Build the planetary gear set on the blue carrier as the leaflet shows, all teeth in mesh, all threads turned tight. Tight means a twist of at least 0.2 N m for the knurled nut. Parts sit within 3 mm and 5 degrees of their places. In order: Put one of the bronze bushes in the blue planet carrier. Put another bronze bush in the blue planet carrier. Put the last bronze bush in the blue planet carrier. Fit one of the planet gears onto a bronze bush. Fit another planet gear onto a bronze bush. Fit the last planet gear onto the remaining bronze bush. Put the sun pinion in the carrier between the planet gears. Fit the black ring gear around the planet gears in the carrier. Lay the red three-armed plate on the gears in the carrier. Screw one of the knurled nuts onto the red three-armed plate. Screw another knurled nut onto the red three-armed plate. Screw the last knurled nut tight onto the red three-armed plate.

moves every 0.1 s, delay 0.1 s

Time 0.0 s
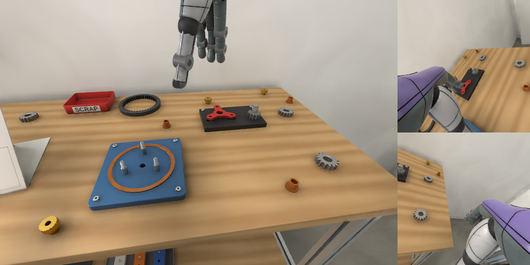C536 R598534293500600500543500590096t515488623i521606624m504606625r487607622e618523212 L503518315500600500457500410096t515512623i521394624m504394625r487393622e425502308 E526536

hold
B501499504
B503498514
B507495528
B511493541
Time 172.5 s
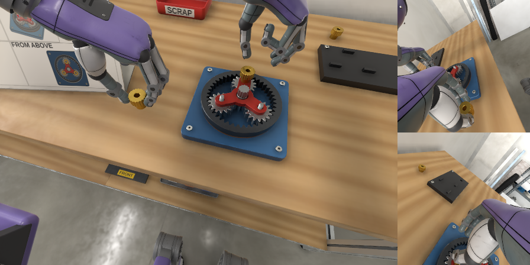C559 R535553326499600500600500490037t516521624i524573625m507572626r490541561e565489280 L479552300500600499401500485020t516472624i524437625m506437625r490457556e385517277 E515560

R539500529501471500500i500499500e531498488 L499498523501471500500
R538501529501470500500 L499499524501470500500
R536500527501471500500 L499500523500471500500
R536500527501470500500e538514487 L500500523500470500500
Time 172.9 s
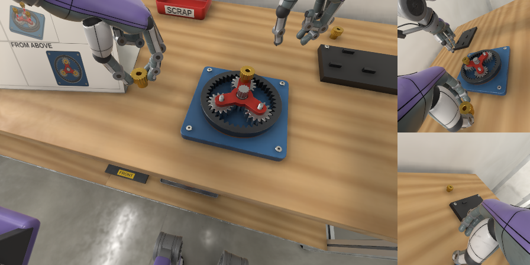C559 R551553338499600500595501532036t515521624i524572625m507572626r490540565e579489275 L478551310500600500417500445020t516472624i524437625m506437625r490457556e386516279 E515560

R536501526501470500500e537517487 L502500522500471500500
R535501525501471500500 L504500521500471501500t500488497
R536500526501470500500 L506500521500470501500
R536500527501470500500 L512500518501470500500
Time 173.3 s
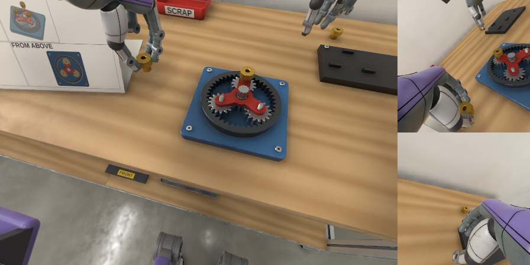C559 R566553349500600499573501569036t515521624i524572625m507572626r490540566e593496269 L479551320500600499447499415020t516472624i524437625m506437625r490457556e393512287 E515560

R536501527501471500500 L517500512501471500500e533480530
R538501529501470500500 L520500504500470501500
R539502529501471500500 L521500497500471501500
R539505529501473500500 L522500492500471500500
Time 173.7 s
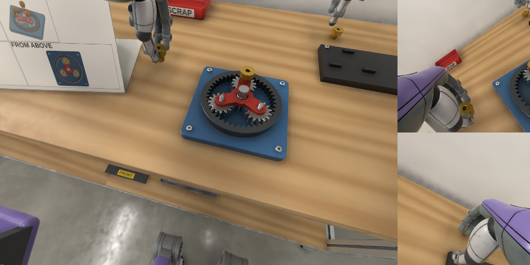C559 R582553360500600499537501593036t515521624i524572625m507572626r490540566e599504267 L486551323500600499488499401020t516472624i524437625m506437625r490457556e409503300 E515560

R535511526501476501500 L521500489500471500500e552479522
R525515520501481501500 L521500487500470501500e555475517
R515517511501487500500 L521500486500469501500e556478513
R506512505502493500500 L521500485500470500500e555484509
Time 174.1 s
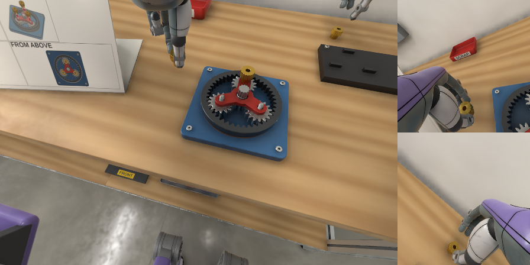C560 R594558370499600499507501600036t515521624i524572625m507572626r490540566e596513272 L495551319500600500531500405020t516472624i524437625m506437625r490457556e432494308 E515560

L521500484500471500500e551486505
R500501501 L522500484500470500500e550481498
L522500483500470500500e549481493
L522501483500473500500e543487493
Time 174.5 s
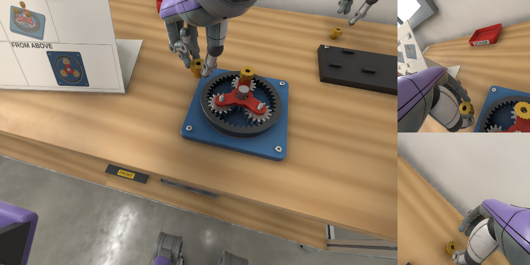C559 R595560371499600500503500600036t515521624i524572625m507572626r490540566e597515272 L504551312500600500568500427020t516472624i524437625m506437625r490457556e453487308 E515560

L522502484500475500500e539495495
L516506488500481500500e528502498
L508511494500490500500e515506501
L503510498e505505502
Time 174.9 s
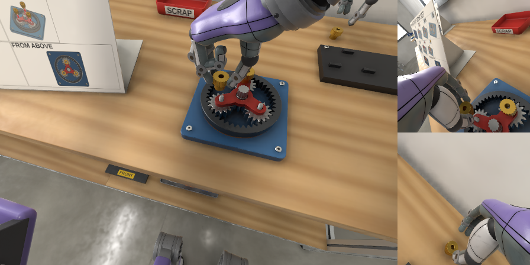C559 R595561371499600501503499600036t515521624i524572625m507572626r490540566e597515272 L512553306500600500588500452020t516472624i524437625m506437625r490457556e465487306 E515560

L501505499500499499500e501502501
hold
Lt499488497
hold
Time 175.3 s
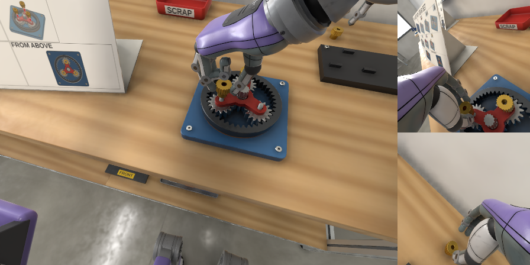C559 R595560371499600501503499600036t515521624i524572625m507572626r490540566e597514272 L512555306500600500589500454020t516472624i524437625m506437625r490457556e466488307 E515560

R500504499 L500500501
R499509499 L499501501501500500500
R499514499499500499500 L499503501
R500518499 L500504500
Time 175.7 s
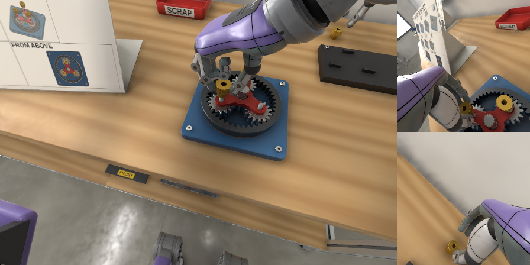C559 R595563370500600500503500600036t515521624i524572625m507572626r490540566e597516272 L512556306500600501589500454020t515472624i524437625m506437625r490457556e465488307 E515560

R500517499 L500505500
R500513500t500501500m500498499e501504498 L500505500
R500508500t500505500i500496500m500494499 L500504500
R500505500 L500503500499500500500
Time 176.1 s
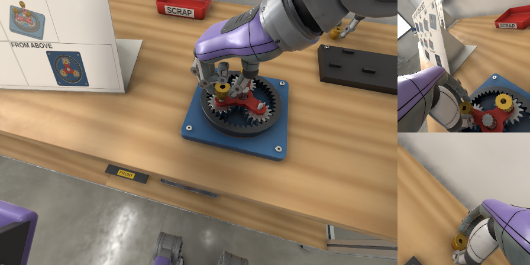C559 R595569370500600500503500600035t515521624i524572625m507572626r490540566e597518272 L512557306500600501589500454020t515472624i524437625m506437625r490457556e466489307 E515560

R500503500t500504500i500496500m500495500
Rt500504500i500496500m500496500 L499500500499500501500
Ri500496500m500496500
Rt500504500i500496500m500495500
